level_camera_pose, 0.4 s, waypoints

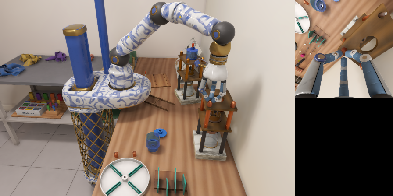R 249 429 683, 0 100 -1, 99 1 13, 10, tips 0 -14 146, 11 6 147, -12 7 146. Base. Camera 762, -1 53 85, 100 1 0
R562607421500600499599501513010t500500500i500500500m500500500 B500500500

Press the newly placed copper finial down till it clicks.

R562609421500600499599501513000t500505498i494496497m506497497
